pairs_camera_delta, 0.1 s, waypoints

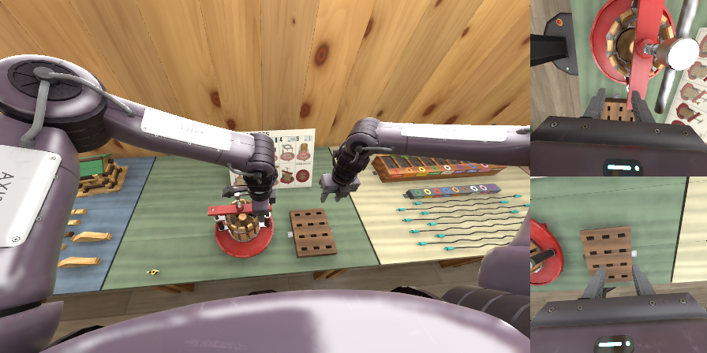R 237 81 644, 0 62 79, 100 -6 5, 44. L -14 120 600, 0 62 78, -6 -78 62, 42. Base. Camera 778, 0 -62 -79

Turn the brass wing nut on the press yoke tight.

R: position x=+1 y=+0 z=+1 rotation rx=-0.4 ry=+0.0 rz=+0.1 | L: position x=+15 y=-26 z=+20 rotation rx=+0.0 ry=+0.4 rz=+0.8 grip=+1 | base forward=+1 left=+0 turn_left=+0.0
